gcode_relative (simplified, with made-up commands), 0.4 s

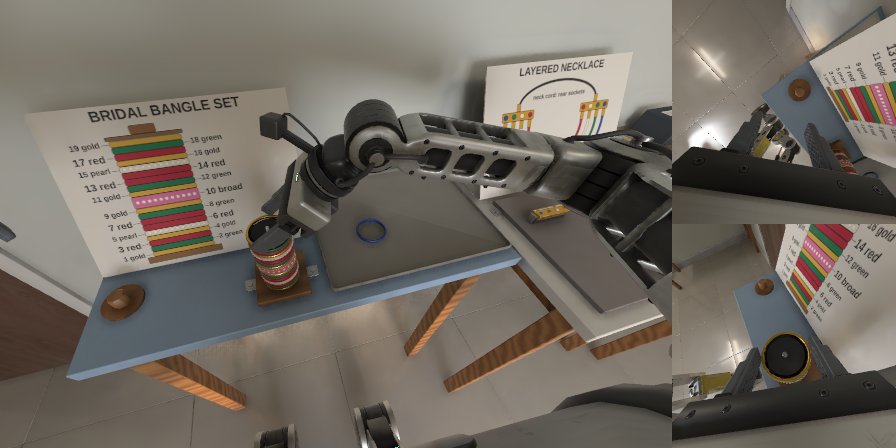R 391 38 159, 14 69 -71, 98 -20 0, 67. L 357 354 227, 0 0 -100, 70 -71 0, 60. Base. Head -11 48. Camera 117 -16 452, 65 -13 -75, -20 -98 0

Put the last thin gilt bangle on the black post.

T1 G91 G1 X-0.1 Y0.4 Z-2.0 A0.0 B0.0 C0.0 S79.0
